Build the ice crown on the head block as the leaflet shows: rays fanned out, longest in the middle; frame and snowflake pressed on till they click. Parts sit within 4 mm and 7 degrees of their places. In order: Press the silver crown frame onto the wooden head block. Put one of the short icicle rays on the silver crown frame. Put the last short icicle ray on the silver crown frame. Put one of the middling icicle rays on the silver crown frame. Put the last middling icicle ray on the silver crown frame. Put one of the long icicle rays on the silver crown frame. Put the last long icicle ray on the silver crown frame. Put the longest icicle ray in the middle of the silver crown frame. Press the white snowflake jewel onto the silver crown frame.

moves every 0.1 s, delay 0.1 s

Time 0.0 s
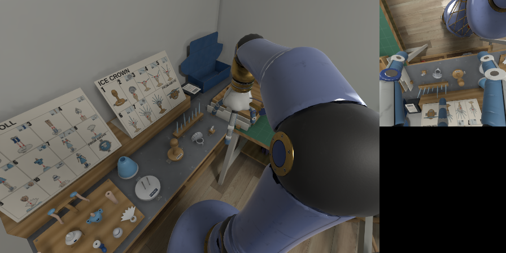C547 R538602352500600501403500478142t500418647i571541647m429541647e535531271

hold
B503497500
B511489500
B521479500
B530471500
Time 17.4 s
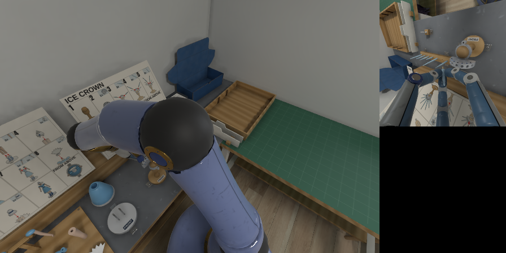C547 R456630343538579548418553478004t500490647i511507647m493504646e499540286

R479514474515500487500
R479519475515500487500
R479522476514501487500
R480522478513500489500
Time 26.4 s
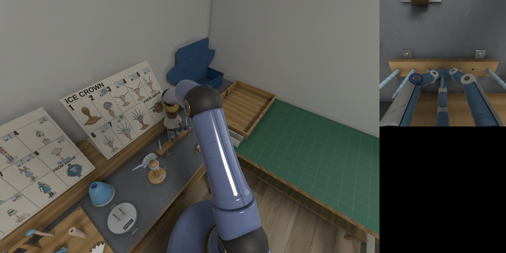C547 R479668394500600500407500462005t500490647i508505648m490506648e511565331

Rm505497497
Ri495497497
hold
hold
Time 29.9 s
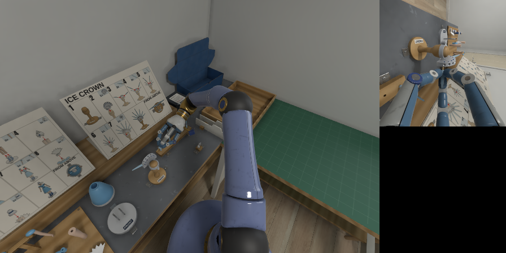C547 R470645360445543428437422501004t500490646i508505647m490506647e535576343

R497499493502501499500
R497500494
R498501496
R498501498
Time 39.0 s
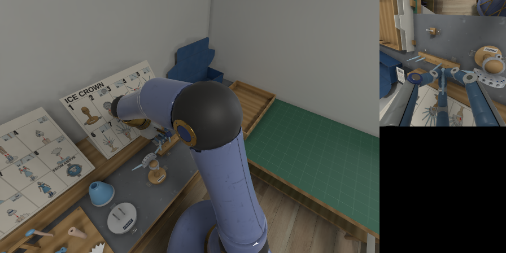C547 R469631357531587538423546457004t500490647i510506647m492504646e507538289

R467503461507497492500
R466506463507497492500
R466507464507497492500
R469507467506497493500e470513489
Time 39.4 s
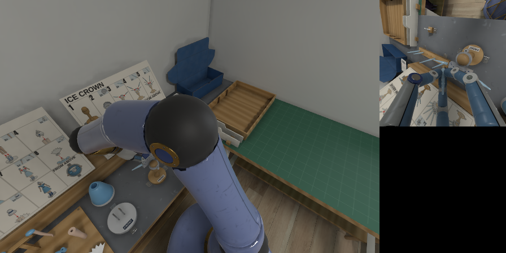C547 R457632341538579548430559459004t500490647i510506647m492504646e499541286

R478507476504497495500
R487507485503498497500
R496508496t500504498m503498499
R502508503
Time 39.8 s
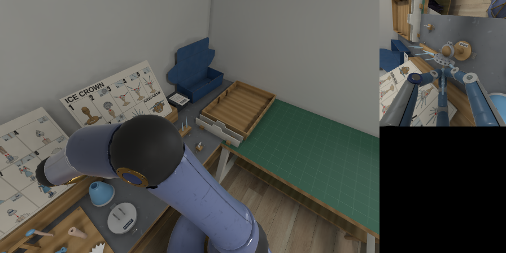C547 R447635330542572556437567461004t500490647i510506647m492505646e488546283

R504505504500500500500
hold
R500500501
hold
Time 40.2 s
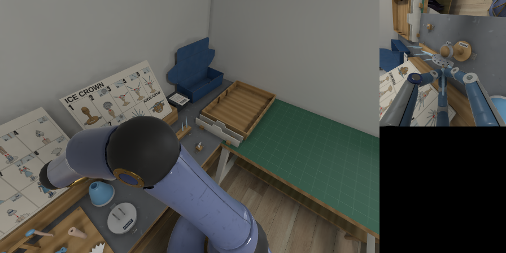C547 R448637331542572556437567461004t500490646i510506647m492505647e488546283

hold
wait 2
R501502501500499501500
R502504502500498503500
R503503502
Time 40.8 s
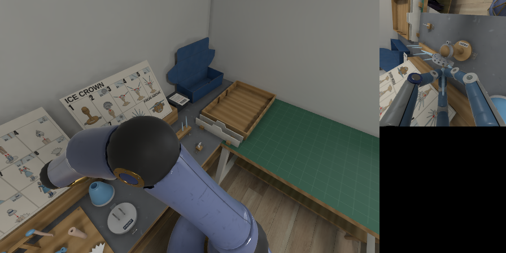C547 R448638332541572556437567461004t500490646i510506647m492505647e488546283

R502502502
R501502502
R502502502
R502502502
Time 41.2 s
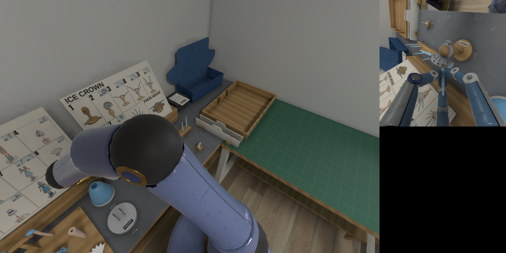C547 R449639333539573557436565460004t500490646i510506647m492505647e489546283

R501502502
hold
hold
hold
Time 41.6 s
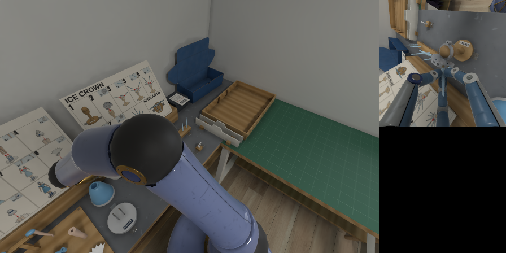C547 R449640333539573557436565460004t500490646i510506647m492505647e489546284

R501501501
R502502502500499501500
R503503502
R503503502
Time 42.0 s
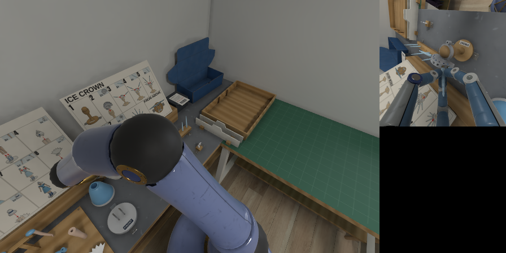C547 R450640334538573557436565460004t500490646i510506647m492505647e489546284

R502503502
R502502502
hold
R501501501t500502499i497498498
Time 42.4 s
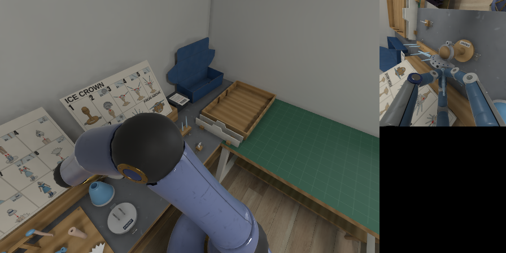C547 R450641335538573557436565459004t500491646i510506647m492505647e489546284

Rt500501500i499499500m501499500
R501501501t500499500i501500500m499500500
Rt500499500i501501500m499501500
Rt500498500i502501500m498501500
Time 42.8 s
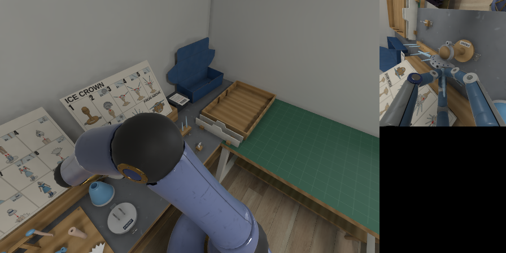C547 R450642335538573557436565459005t500490647i511506647m491505648e489546284

Rt500497500i502501500m498502500
Rt500496500i503502500m497502500
Ri501501500m497502500
Rm498501499
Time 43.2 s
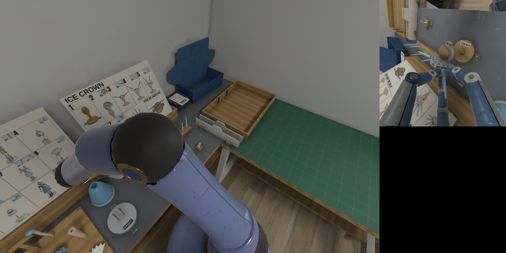C547 R451642335538573557436565459012t500486647i513508647m488507647e489546284

Rt500499500
hold
hold
R503492503498501502500t500497500i502501500m497502500
R508486507496502504500t500495500i505502500m495503500
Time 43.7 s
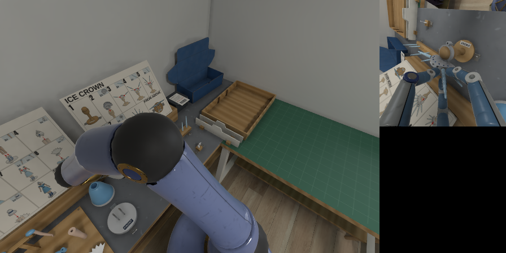C547 R451642335538573557436565459014t500485647i513508647m487507646e489546284

R521489521493504506500
R531495535490505509500t500497500
R535497542489505510500i501501500
R535498542489505510500
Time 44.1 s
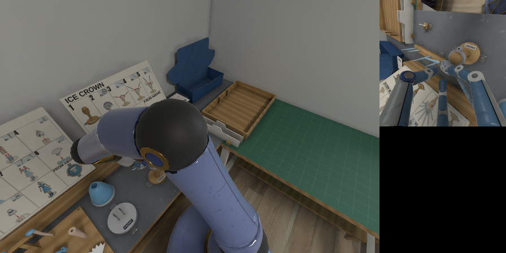C547 R460638346532583545426552456024t500480647i518510647m482510646e502540289

R533500543489505510500
R531503545490505510500
R528506546491505509500
R525509547491504509500
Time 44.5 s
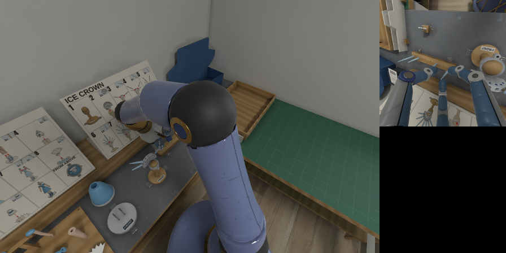C547 R474639366522593528417533456025t500479647i518510647m482510646e509541299

R522512548491504509500
R520513549491504509500
R518514550492504508500
R517516549492504508500
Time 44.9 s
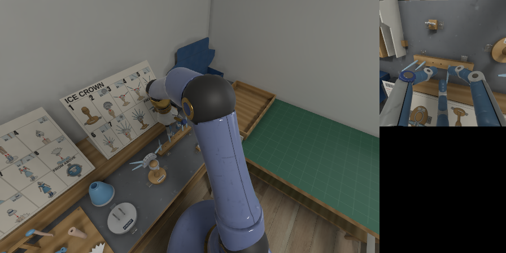C547 R482643384513598514411518457025t500479647i518510647m482510646e512547312

R517519547492504508500
R516523543493504508500
R510530527496502505500
R503535510
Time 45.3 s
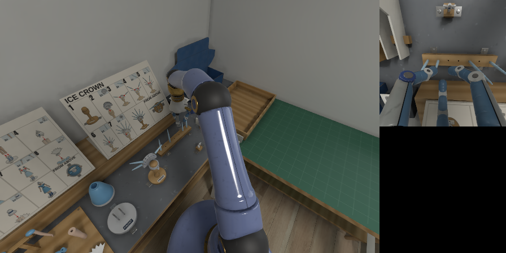C547 R488652405502600501408502462025t500479647i518510647m482510646e516564332

R499528501
R499519500
R500510500
hold
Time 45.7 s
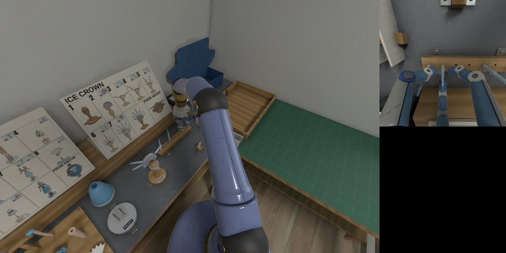C547 R489664408500600500408500462025t500479647i518510647m482510646e516571337

hold
hold
hold
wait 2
R500505499t500505500i496497500m504498500
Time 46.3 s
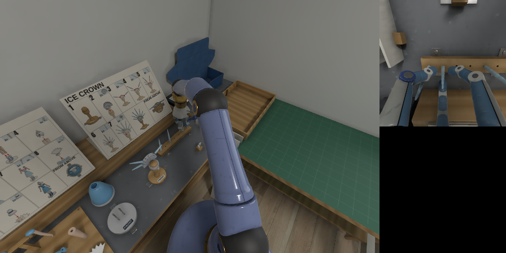C547 R489665408500600500408501462025t500479647i518510647m482510646e516571337

R500509499i495497500
R500506500t500505500m504498500
R500502500t500505500i495497500m504498500
Rt500505500i495497500m504498500
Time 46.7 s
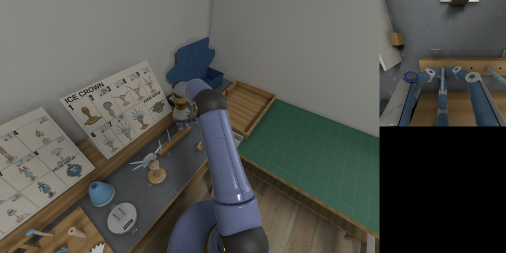C547 R489667407501600500408501462014t500485647i513507647m486508647e516572338

Rt500505500i495497500m504498500
Rt500505500i495497499m504497500
Rt500503500m504497500
Rt500499500i499499499m504497500
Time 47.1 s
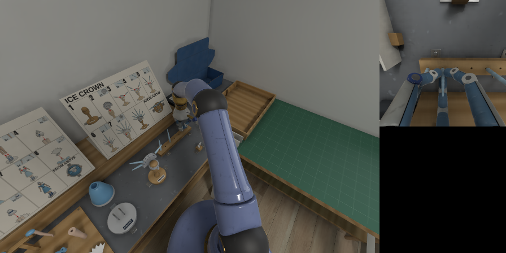C547 R489667407501600500408501462005t500490647i509505647m490506647e516572338

Rt500503498i495497497m503498498
Rt500505497i494496497m504498497
Ri494497497
Rt500505498
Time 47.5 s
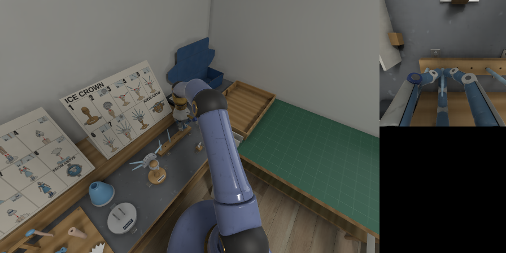C547 R489667407500600500408501462004t500490647i509505647m491505647e516572338

hold
hold
R499485499499501501500
R498470496498501502500
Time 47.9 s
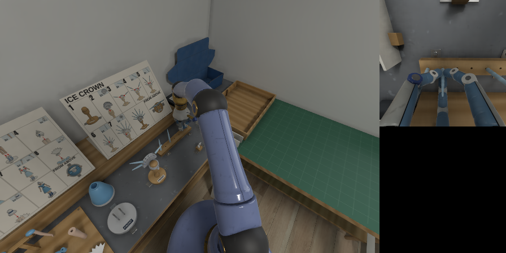C547 R489665407500600500407500462004t500490647i508505647m491505647e516571337

R494461485493503505500
R489460475487505507500
R487459471485506509500
R486460469484506510500
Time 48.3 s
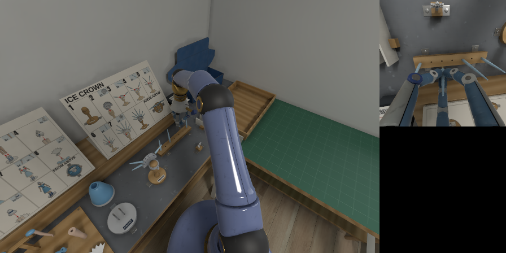C547 R485647397490598485406486469004t500490647i508505647m491505647e520564334

R486465466483506510500
R484471464483506510500
R483479460483506510500
R482488457483506511500i496496498
